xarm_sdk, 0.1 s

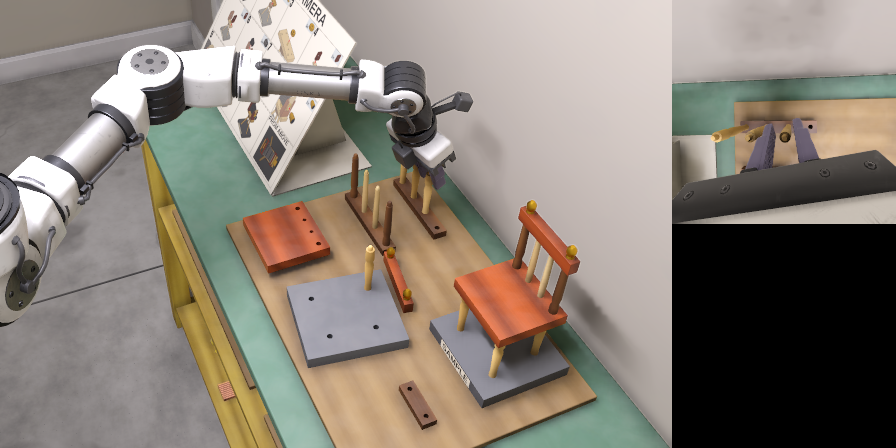R 935 118 107, 36 7 -93, 17 -98 0, 26. Base. Camera 323 -761 1020, 32 64 -70, 90 -43 2
arm.set_servo_cartesian([934.7, 117.7, 106.9, -179.9, -21.5, 9.9])
arm.set_gripper_position(199)
base.move(0.0, 0.0, 0.0)

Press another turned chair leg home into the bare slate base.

arm.set_servo_cartesian([937.5, 117.8, 84.4, -179.9, -21.7, 9.8])
base.move(-0.1, -0.2, 0.0)
